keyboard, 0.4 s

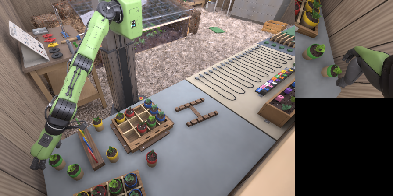R -390 562 263, -39 91 14, -34 0 -94, 68, tips 15 5 124, 24 88 125, 7 88 125, -10 40 66. Base. Camera 1485, -1 69 72, 100 2 0

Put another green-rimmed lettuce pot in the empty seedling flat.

> f8 w2 q1 x10 thumb 0 6 0 index 0 -5 0 middle 0 -5 0
